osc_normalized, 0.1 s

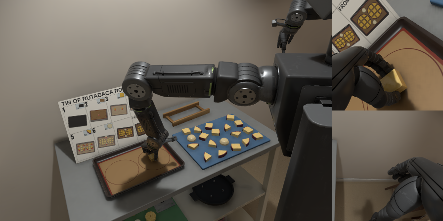R 568 21 430, 0 0 -100, 100 0 0, 81, tips 13 -10 103, 18 89 104, 3 90 105, -11 90 102, -24 88 86. L 242 560 21, -1 0 -100, -76 -65 0, 30, tips 12 -19 104, 20 -61 105, 5 -61 105, -9 -36 47, -18 -35 43. Base. Camera -582 280 781, 83 21 -51, 21 -98 -6

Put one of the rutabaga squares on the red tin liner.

[0.000, 0.000, 0.000, 0.000, 0.000, 0.000, -1.00, 0.000, 0.000, 0.000, 0.000, 0.000, 0.000, 0.000, 0.000, 0.000, 0.000, 0.000, 0.000, 0.000, 0.000, 0.000, 0.000, 0.000, 0.000, 0.000, 0.000, 0.000, 0.29, 0.000, 0.026, 0.000, 0.001, -0.019, 0.000, 0.000, -0.019, 0.000, 0.000, 0.000, 0.000, 0.000, 0.000, 0.000, 0.000, 0.000, 0.000]
